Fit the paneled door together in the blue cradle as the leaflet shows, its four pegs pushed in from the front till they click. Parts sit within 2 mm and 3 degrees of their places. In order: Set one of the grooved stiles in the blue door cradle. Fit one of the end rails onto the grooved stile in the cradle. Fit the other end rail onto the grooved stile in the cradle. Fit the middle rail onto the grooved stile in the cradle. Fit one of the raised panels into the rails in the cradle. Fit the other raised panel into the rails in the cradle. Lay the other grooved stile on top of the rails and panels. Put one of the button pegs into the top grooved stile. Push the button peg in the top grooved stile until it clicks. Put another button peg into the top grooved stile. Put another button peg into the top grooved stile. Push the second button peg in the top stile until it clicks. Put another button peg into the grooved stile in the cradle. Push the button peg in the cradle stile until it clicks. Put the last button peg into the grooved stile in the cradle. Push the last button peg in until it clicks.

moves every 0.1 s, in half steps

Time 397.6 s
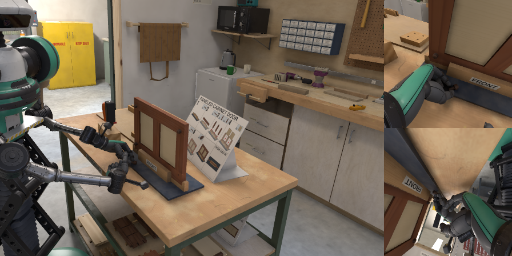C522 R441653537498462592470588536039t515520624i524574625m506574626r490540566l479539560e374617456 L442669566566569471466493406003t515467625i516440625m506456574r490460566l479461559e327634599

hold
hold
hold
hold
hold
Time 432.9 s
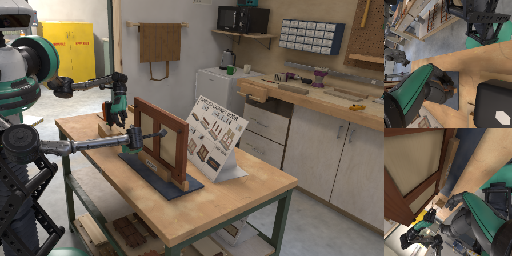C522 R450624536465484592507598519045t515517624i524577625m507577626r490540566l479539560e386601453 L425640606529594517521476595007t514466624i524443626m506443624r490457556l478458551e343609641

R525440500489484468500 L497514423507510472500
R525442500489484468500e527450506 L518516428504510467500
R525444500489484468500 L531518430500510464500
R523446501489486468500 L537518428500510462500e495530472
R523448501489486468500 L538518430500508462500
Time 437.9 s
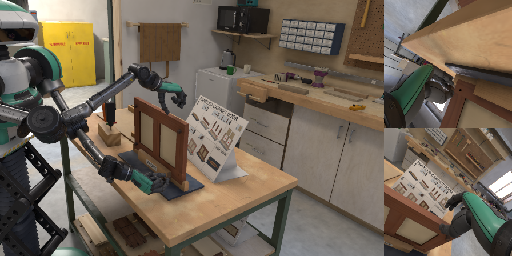C522 R490594535523596519576471558045t515517624i524577625m507577626r490540566l479539560e399591466 L485658511580499561453436561007t515466624i524443626m506443625r490457556l478458551e384629559

R499524503498502501500 L515506512
R499532503 L519506519499498503500e516490511
R499532503498500501500 L519506519e521488512
R499534503498500501500 L518502515e518490511
R498532501 L512502511e513492508
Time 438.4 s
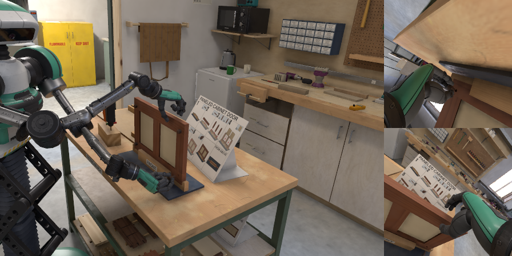C522 R490603535522596517577472558045t515517624i524577625m507577626r490540566l479539560e398594466 L490660515579500561453436561007t515466624i524443626m506443625r490457556l478458551e388627561

R500526500 L508500504
R500518500 L503500501
Lt503491498
R499504498
hold
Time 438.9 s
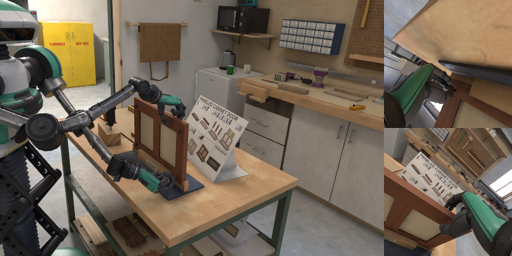C522 R490607535522596517577472558045t515517624i524577625m507577626r490540566l479539560e397597465 L491660515579501561453436561007t515466625i524443626m506443625r490457556l478458551e389626562

R500500500
Rt500503500i500498500m500497500
Rt500505500i500495500m500494500
Rt500505500
Rt500504500i500496500m500494500
Rt500504500i500496500m500494500
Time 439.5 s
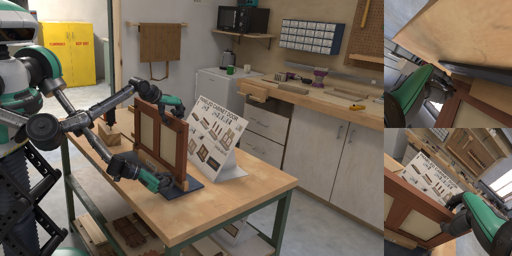C522 R490607535522596517577472558034t515522624i524572625m507571626r490540566l479539560e397597466 L491660515579501561453436561007t515466625i524443626m506443625r490457556l478458551e389626562

Ri500496500m500494500
Rt500504500i500496500m500494499
Rt500504500i500496500m500494499
Ri500496500m500495500
Rt499504500i500496500m500495500
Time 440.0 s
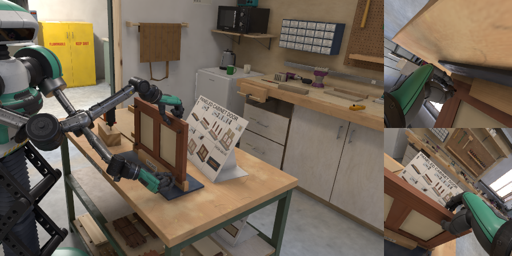C522 R490607535522596517577472558023t516527624i524566625m507562625r490540566l479539560e397597466 L491660515579501561453436561007t515466625i524443626m506443625r490457556l478458551e389626562

Rt499504500i500496500m499500500
Rt500499500i500496500
Rt500499500i500495500
Rt500502500i500499500m500498500
Rt501512497i499498499m500495498r500500499l500500499
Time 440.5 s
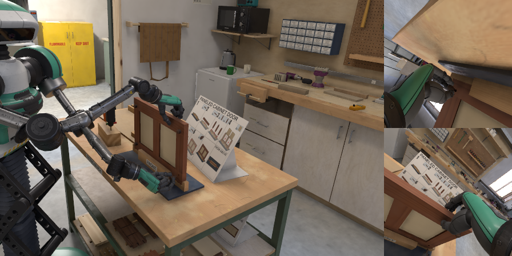C522 R490607535522596517577472558019t515527625i524561626m506562625r490540566l479539560e397597466 L491660515579501561453436561007t515466625i524443626m506443625r490457556l478458551e389626562

Rt501519495i499495498m500492497r500500497l500500497
Rt502522493i499491497m500490496
Rt502520494i499491497m500490496r500500497l501500497
Ri498490497m499489496r500500497l501501498
Rl501501498
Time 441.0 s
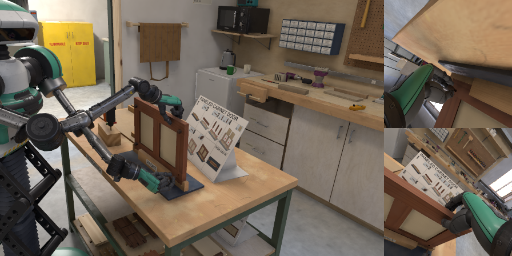C522 R490607535522596517577472558015t515531624i523561625m506561626r490540562l479540555e397597466 L491660515579501561453436561007t515466625i524443626m506443625r490457556l478458551e389626562

Rr500500497l500500498
hold
Ri499491497m500490495r500501497l500500498 L503498501
L506496504e509496508
L509496508t501491497e514494510
Rr500501498l500501498 L510498509e511492509
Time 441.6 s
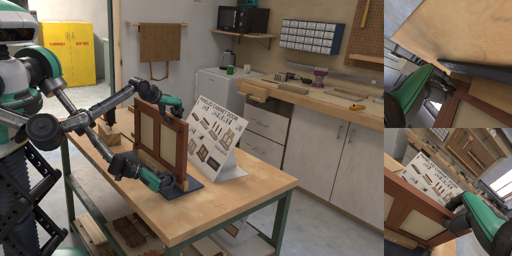C522 R490607535522596517577472558015t515530624i523561625m506561625r490541558l479540553e398597466 L492659516579500561453436561007t515466624i524443626m506443625r490457556l478458551e391625563

L506498504e506494504
L503498501
Rr499501499l500501499 L500500500
hold
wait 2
L503500501
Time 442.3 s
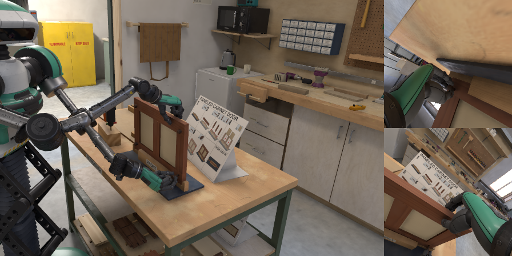C522 R490607535522596517577472558015t515530624i523561625m506561625r490542556l478542551e397597466 L493659517579501561453436561007t514466624i524444626m506443625r490457556l478458551e391624563

L504500501e510492505
L505498503e515490508
L506498504e511492507
L506498504e508492506
hold
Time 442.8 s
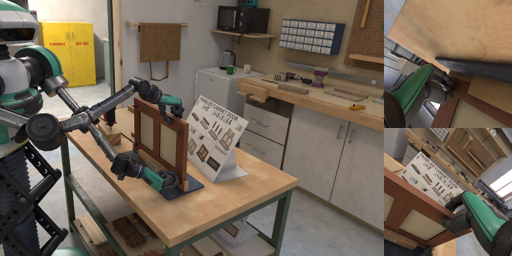C522 R490607535522596517577472558015t515530624i523561625m506561625r490542556l478542551e398597466 L494659517579500561453436561007t514466624i524444626m506443625r490457556l478458551e394622564

L501500502
hold
hold
Lt503489497m500504498
L499500503t503485495i498510496m499506497
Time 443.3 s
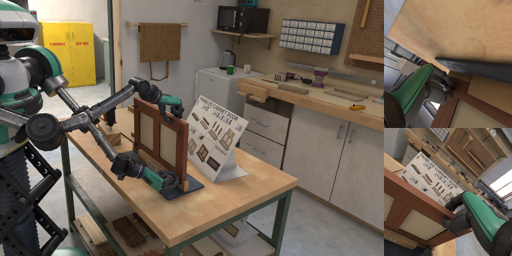C522 R490607535522596517577472558015t515530624i523561625m506561625r490542556l478542551e397597466 L494659518579501561453436561007t514466624i524444626m506443625r490457556l478458551e394622564

Lt503484495i498511496
Le506496504
hold
hold
hold
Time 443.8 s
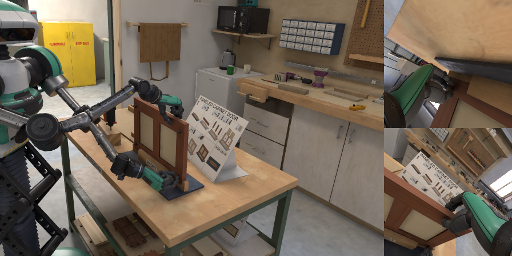C522 R490607535522596517577472558015t515530624i523561625m506561625r490542556l478542551e397597466 L494659518579501561453436561006t514465624i525444626m505444625r490457556l478458551e395622565

L503498501
hold
L503498503e508492506
Le511490507
L503500503
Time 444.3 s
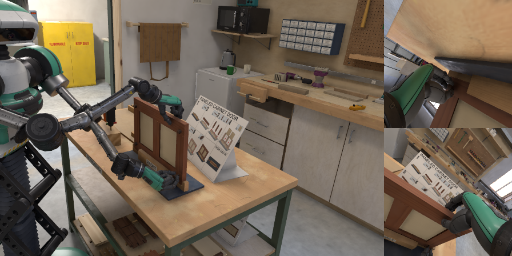C522 R490607535522596517577472558015t515530624i523561625m506561625r490542556l478542551e397597466 L494659518579501561453436561006t514465624i525444626m505444625r490457556l478458551e396621566

L503500503
hold
hold
hold
L503498503t504485495i496512495
L504498505e508492506
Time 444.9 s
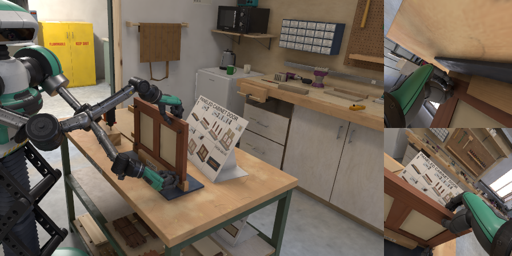C522 R490607535522596517577472558015t515530624i523561625m506561625r490542556l478542551e397597466 L494659518579501561453436561006t514465624i525444626m505444624r490457556l478458551e396620566

Le513488506
L506498504
L506498506
Le508492504
hold
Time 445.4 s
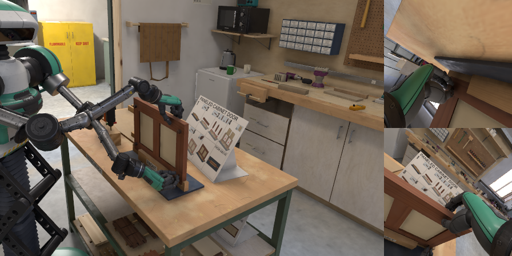C522 R489607535522596517577472558015t515530624i523561625m506561625r490542556l478542551e397597466 L494659518579501561453436561006t515465624i525444626m505444624r490457556l478458551e398618567

Lm501504499
hold
hold
L504500507508500506500
L504500507514500510500e512480492
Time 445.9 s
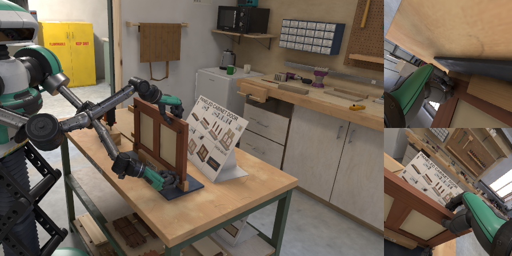C522 R489607535522596517577472558015t515530624i523561625m506561625r490542556l478542551e397597466 L494659518579501561455433559006t515465624i525444626m506444625r490457556l478458551e399618566

L506500506517500513500e517472488
L506498506516500511500e514474487
L504500507505498503500e512484498
L504498507491498492500e511490513
L504500507484500489500e507498521
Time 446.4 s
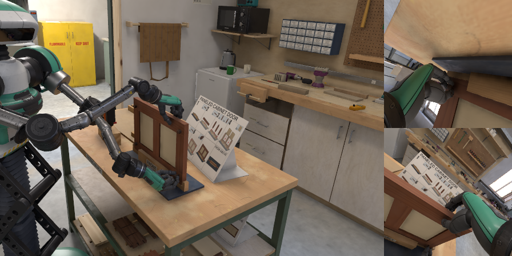C522 R489607535522596517577472558015t515530624i523561625m506561625r490542556l478542551e398597466 L495659518579500561457430557006t515465624i525444626m506444625r490457556l478458551e402613565

L506498506484500489500e504502518
L504500505489500491500
hold
hold
hold
L504498505
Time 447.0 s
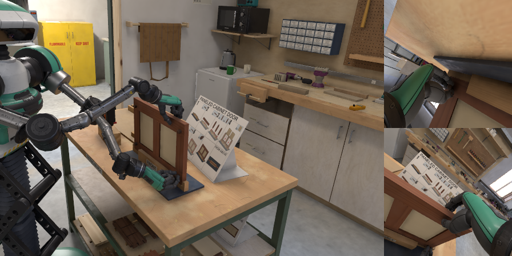C522 R490607535522596517577472558015t515530624i523561625m506561625r490542556l478542551e398597466 L495659518579501561454436561006t515465624i525444626m506444625r490457556l478458551e402613568

hold
hold
L504500507
hold
hold
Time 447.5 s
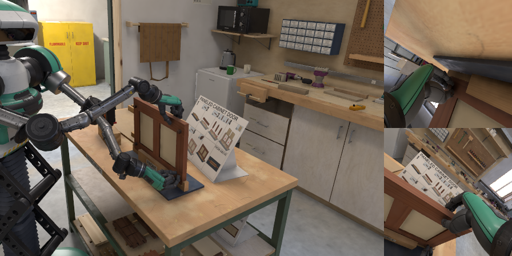C522 R490607535522596517577472558015t515530624i523561625m506561625r490542556l478542551e397597466 L495659519579501561454436561006t515465624i525444626m506444625r490457556l478458551e402613568

L504498505
hold
hold
L501500504t501493498i498506498m500502499
L499500503t501500500i500501500m500501500
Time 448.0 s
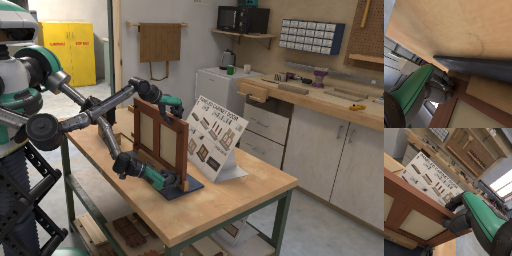C522 R490607535522596517577472558015t515530624i523561625m506561625r490542556l478542551e397597466 L495659519579501561454436561006t515465624i525444626m506444625r490457556l478458551e402613568

Lt500501500i500499500m500499500
L501498502t500501500i500499500m500498500
Lt500502500i500498500m500497500
Lt500503500i500497500m500497500
L500500500t500508500i499489499m500490500r500501504l501502502
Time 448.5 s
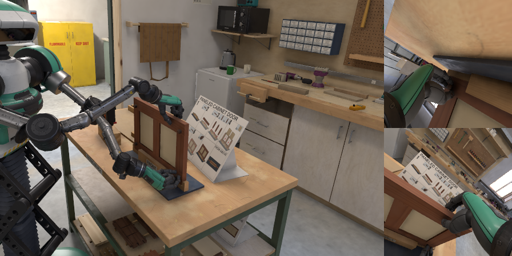C522 R490607535522596517577472558015t515530624i523561625m506561625r490542556l478542551e398597466 L495659519579501561453436561013t515468624i525440626m506441625r490457556l478458551e402613568

Lt500506500m500489500l500501503
Li499494499m500493500r500503504l501502505
Lr500501505l500501504
Lr500501505
Li500501500r500500504l500500502
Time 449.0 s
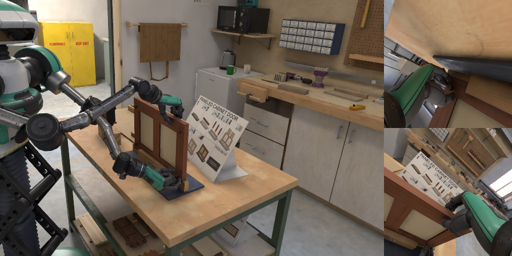C522 R490607535522596517577472558015t515530624i523561625m506561625r490542556l478542551e398597466 L495659519579501561453436561027t515474624i524431625m506432625r490460563l478460557e402613568

Ll500500502
Lr500500502
L497498499r500500501
L489498493l501500501
L483500487
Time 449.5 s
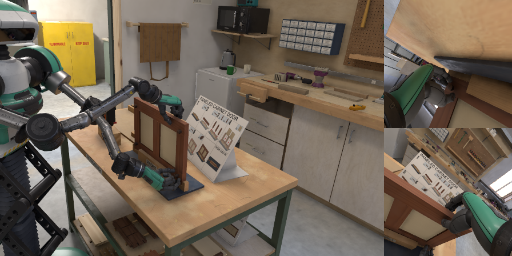C522 R490607535522596517577472558015t515530624i523561625m506561625r490542556l478542551e397597466 L494659518579501561453436561027t515474624i524432625m506432625r490460566l479460559e402614568

L483502480496502506500
L489506479490504514500
L497510480486506522500
L504510482483506525500
L510506492487504517500
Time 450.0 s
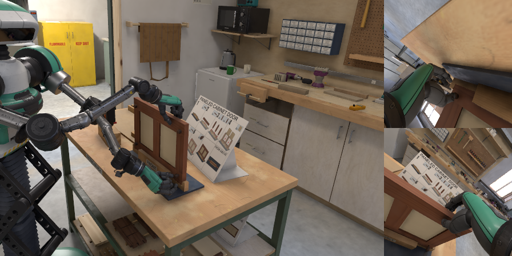C522 R490607535522596517577472558015t515530624i523561625m506561625r490542556l478542551e397597466 L492662513580517557465437569027t515474624i524432625m506432625r490460566l479460559e402613568

L511502502492502509500
L511498509497502503500
L513496514
L517498518
L520500521
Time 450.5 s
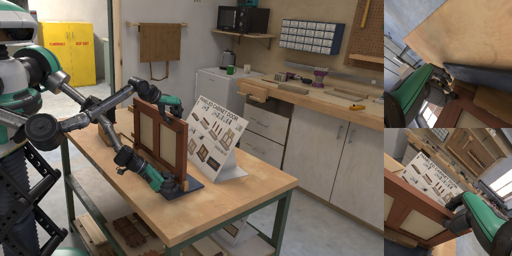C522 R489607535522596517577472558015t515530624i523561625m506561625r490542556l478542551e397597465 L494662513581523555468438572024t516471624i524432625m506432625r490460566l479460559e403613569

Lt499504501
L519502519
Lt498506501
L519502519t498506502
Lt498507502
Lt497508502
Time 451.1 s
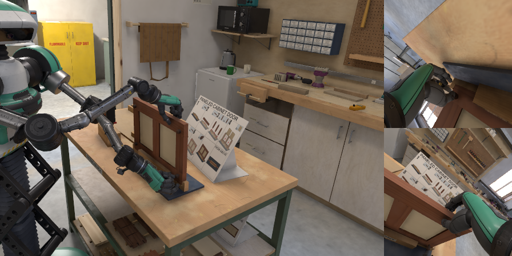C522 R489607535522596517577472558015t515530624i523561625m506561625r490542556l478542551e397597466 L494661513580522555468438572024t516471624i524432625m506432625r490460566l479460559e403613569

L518500521
Lt497509502
L516498522
Lt497510502
L514498523t497511502
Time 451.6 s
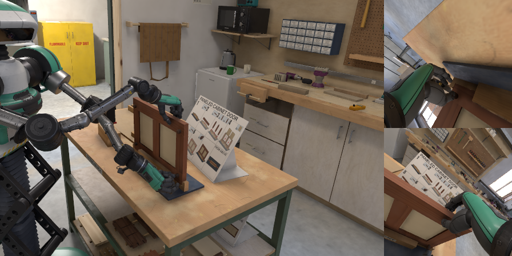C522 R489607535522596517577472558015t515530624i523561625m506561625r490542556l478542551e397597466 L494661514580523555468438572023t516471624i524432625m506432625r490460566l479460559e403613570

Lt496512502
Lt496513502
Lt496514502
Lt496515502
Lt496516502
L518500521t496517502
Rt501519494i499492497m499489495r500501500 L520500523
L521500525t496518501
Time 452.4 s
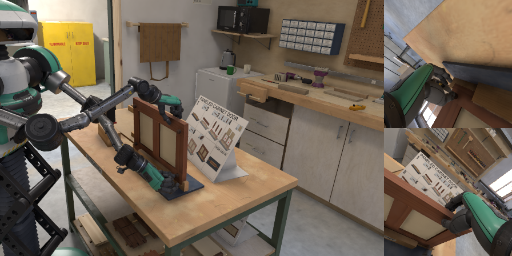C522 R489607534522596517577472558015t515530624i523561625m506561625r490543556l478542551e397597466 L494661514581523555469438572024t515471624i524432625m506432625r490460566l479460559e403613571

L522498526
Lt496519501
Lt496519502
L521500525t496520502
hold
Lt495521502
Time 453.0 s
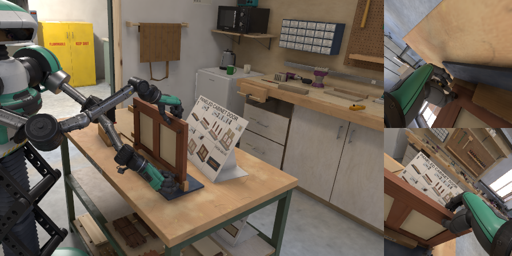C522 R489607534522596517577472558015t515530624i524561625m505561625r490543556l478542550e397597466 L494661514581523555469438572025t515472623i524432625m506432625r490460566l479460559e403613571

hold
L522500526t495522502
hold
L524500526
hold
L524500526t496521502
hold
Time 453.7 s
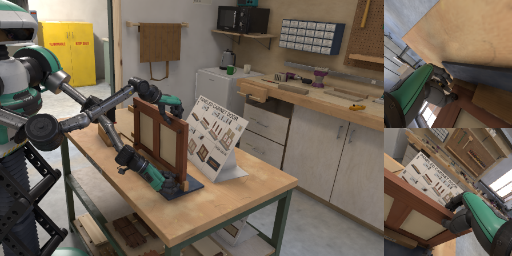C522 R489607535522596517577472558015t515530624i524561625m505561625r490543556l478542550e397597466 L495662514581523555469438572027t515474624i524432625m506432625r490460566l479460559e403613570

hold
L520498527
hold
Lt496519501
L513500521
L506500513
L499500503500500500500
L489498493t498516501
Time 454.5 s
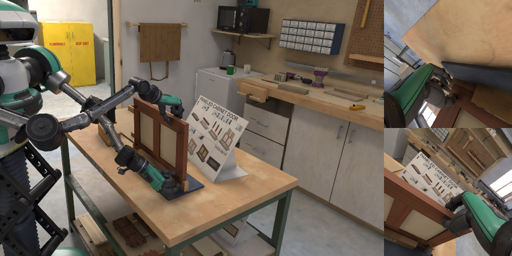C522 R490607535522596517577472558015t515530624i524561625m505561625r490543556l478542550e398597466 L494662514580522555468438571036t513483625i524432625m506432625r490460566l479460559e403613570

L473494475498502501500t502492500
L461486467t503484499
L456480462t503485499
L454478463t502491499
L457478468
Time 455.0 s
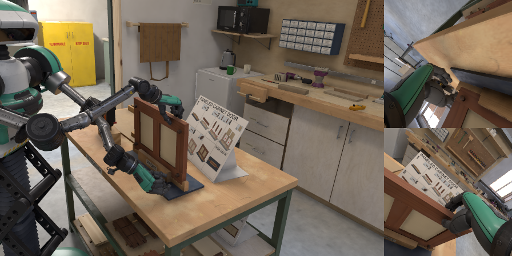C522 R490607535522596517577472558015t515530624i524561625m505561625r490543556l478542550e398597466 L486659507581523554469439572030t514477625i524432625m506432625r490460566l479460559e402614569

L463480472
L477488482
hold
hold
L500498500
L500498500
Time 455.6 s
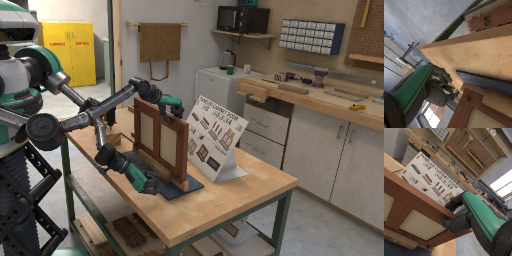C522 R490607535522596517577472558015t515530624i524561625m505561625r490543556l478542550e397597466 L480656502581523554469438572027t515474625i524432625m506432625r490460566l479460559e401615568

hold
R501498502
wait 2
R500498500
hold
Rt501515495i499493497m500491496
Rt500506499i500497500m500497499
Rt500499500i500501500m500501500
Rt500499500i500501500
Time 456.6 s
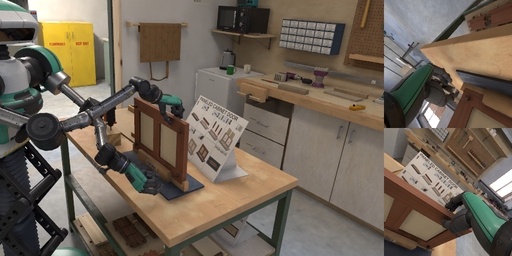C522 R490607535522596517577472558017t514529625i524562626m505562626r490543556l478542550e398596466 L480656502581523554469438572027t515474625i524432625m506432625r490460566l479460559e401615568

R500500500t500499500i500502500m500502500
Rt500498500i500502500m500502500
Rt500495500i500505500m500506500r500500501l500500501
Rt500490500i500510500m500511500r500498503l500499503
Rt501490500i500512500m500512500r500497504l501497504
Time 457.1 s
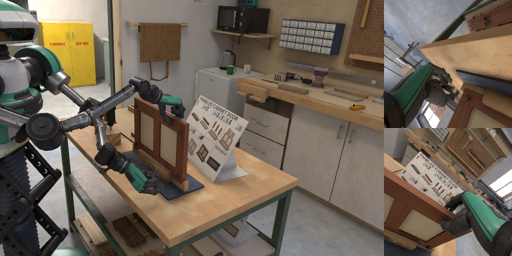C522 R490607535522596517577472558026t514525625i524566625m505567626r490543557l478542551e398596466 L480656502581523554469438572027t515474625i524432625m506432625r490460566l479460559e401615568

Ri500509500m501509500r500498507l500499504
Rl500499502
Rr500500504l500500502
Rr500500502
Rr500500502l501500502
hold
Rl501500502
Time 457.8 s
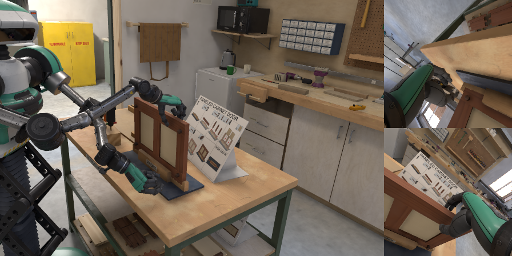C522 R490607535522596517577472558046t515516625i524577625m506578626r490540566l479539558e398596466 L480656502581523554469438572027t515474625i524432625m506432625r490460566l479460559e401615568

hold
Rl500500502
hold
R498498501
R498488501
R500476500
R500460500
R497450499
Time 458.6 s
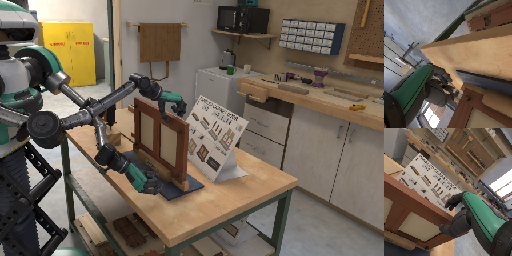C522 R490602535522596517577472558046t515516625i524577625m506578626r490540566l478539559e398594466 L480656502581523554469438572027t515474625i524432625m506432625r490460566l479460559e401615568

R489446493
R480444486
R466442474
R454442463
R445444457
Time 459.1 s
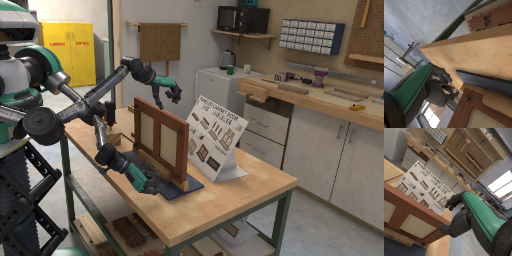C522 R484589531523596517577472558046t515516625i524577625m506578626r490540566l478539559e398590461 L480656502581523554469438572027t515474625i524432625m506432625r490460566l479460559e401615568

R445444457e490490451
R454454465e492486458
R464464474
R480480486
hold
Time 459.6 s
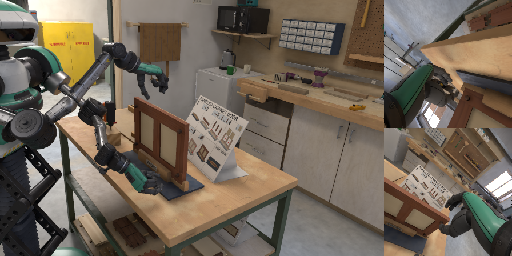C522 R473577522523596517577472558046t515516625i524577625m506578626r490540566l478539559e397589452 L480656502581523554469438572027t515474625i524432625m506432625r490460566l479460559e401615568

hold
hold
R498500501
hold
hold
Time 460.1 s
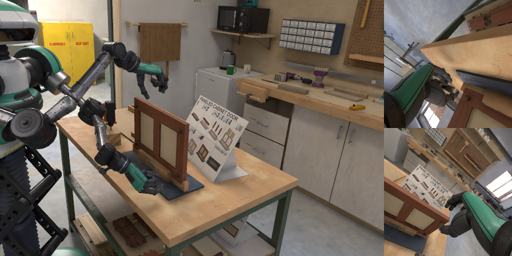C522 R472576522522596517577472558046t515516625i524577625m506578626r490540566l478539560e397588452 L480656502581523554469438572027t515474625i524432625m506432625r490460566l479460559e401615568

hold
hold
hold
hold
hold
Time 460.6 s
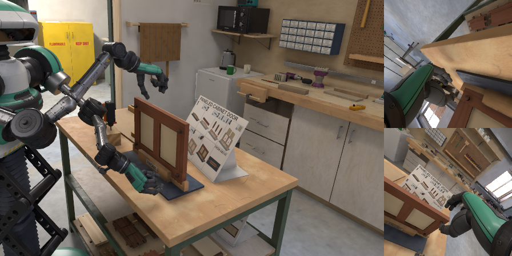C522 R472577522522596517577472558046t515516625i524577625m506578626r490540566l478539559e397588452 L480656502581523554469438572027t515474625i524432625m506432625r490460566l479460559e401615568

hold
hold
hold
hold
hold
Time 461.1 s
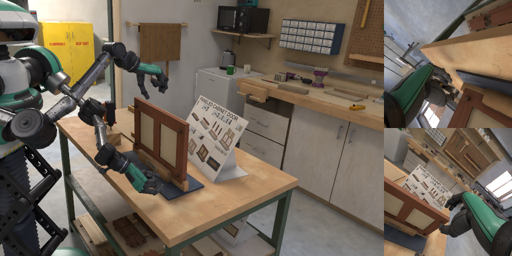C522 R472576522522596517577472558046t515516625i524577625m506578626r490540566l478539559e397588452 L480656502581523554469438572027t515474625i524432625m506432625r490460566l479460559e401615568

done
